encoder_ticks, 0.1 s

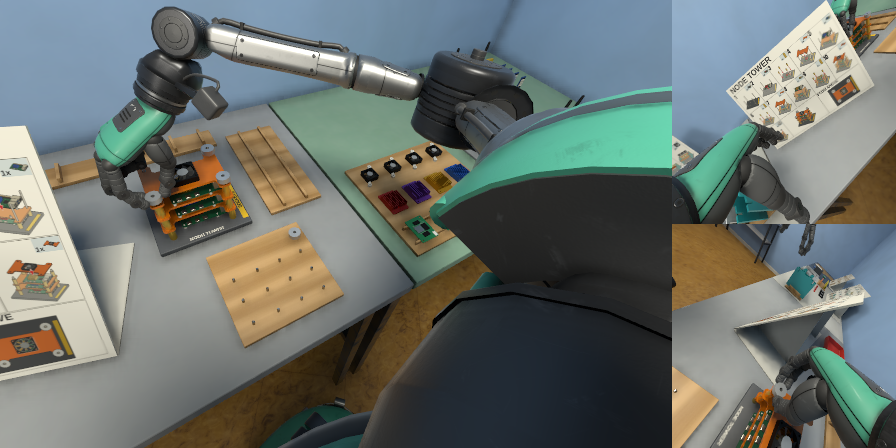R joints 76 51 -68 96 101 -67 -43, 508 -126 120, 0 1 -100, 16 99 1, 15, tips 15 32 124, 23 63 125, 7 62 124, -10 40 63, -21 40 57. L joints 59 116 -50 126 116 -48 -17, 383 371 213, 0 0 -100, -88 48 0, 96, tips 15 12 123, 21 -106 124, 4 -106 125, -13 -107 122, -28 -104 102. Torso joints 237. Base. Head -46 46. Camera 112 -58 482, 38 -50 -78, -71 -70 10
2911,2628,1269,3143,3201,1289,1561,15,15,32,124,23,63,125,7,62,124,-10,40,63,-21,40,57,2719,3367,1476,3487,3363,1500,1850,96,15,12,123,21,-106,124,4,-106,125,-13,-107,122,-28,-104,102,237,0,0,2048,1527,2572

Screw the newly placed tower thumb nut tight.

2908,2692,1244,3273,3008,1403,1937,0,16,40,122,23,59,124,6,58,123,-10,40,61,-20,41,55,2719,3366,1476,3486,3363,1500,1849,96,15,12,123,21,-106,124,4,-106,125,-13,-107,122,-28,-104,102,237,0,0,2048,1527,2572
